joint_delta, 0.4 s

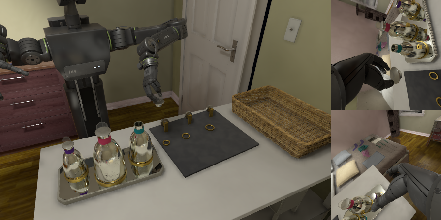R joints 152 80 -120 136 -99 80 -38, 443 -267 376, 55 57 -61, 44 -82 -37, 81, tips 13 -10 103, 18 89 104, 3 90 105, -11 90 102, -24 88 86. L joints 111 58 -106 121 60 -55 11, 541 187 253, 44 34 -83, -60 80 1, 24, tips 13 -21 104, 20 -58 105, 6 -58 105, -9 -35 48, -18 -35 43. Torso joints 704. Base. Camera 1203 -150 673, -73 41 -55, 49 87 0

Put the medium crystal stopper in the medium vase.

R501501501500501501500500 L479347514389537557458485t501486496i499508498m500508497r500500500l500500500 B500500500
